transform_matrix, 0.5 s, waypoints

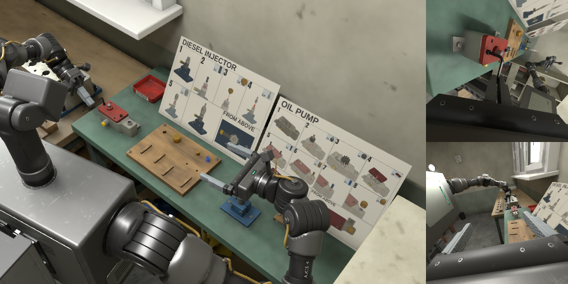R 382 -235 295, 11 99 -7, 99 -11 2, 110. L 549 370 100, -25 -84 -47, -10 -46 88, 4. Camera -276 -589 1191, 59 33 -74, 48 -88 -1
right matrix: -0.017 0.994 0.111 0.382 0.072 -0.110 0.991 -0.235 0.997 0.025 -0.070 0.295; gripper: 0.110
left matrix: 0.964 -0.098 -0.247 0.549 -0.264 -0.465 -0.845 0.370 -0.032 0.880 -0.474 0.100; gripper: 0.004

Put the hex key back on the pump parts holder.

right matrix: -0.017 0.994 0.112 0.382 0.073 -0.110 0.991 -0.234 0.997 0.025 -0.071 0.295
left matrix: 0.989 -0.043 -0.145 0.546 -0.148 -0.473 -0.869 0.363 -0.031 0.880 -0.474 0.116; gripper: 0.000
